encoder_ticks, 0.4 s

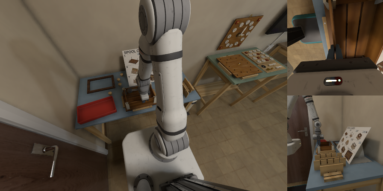R joints -5 24 141 0 16 -85, 389 28 70, 0 0 -100, 100 0 0, 5. Torso joints 538. Base. Camera -7 132 738, 54 -15 -83, -26 -97 0
1991,2317,3650,2045,2227,1083,5,538,0,0,2048

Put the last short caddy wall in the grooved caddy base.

1991,2321,3650,2041,2225,1088,17,538,0,0,2048
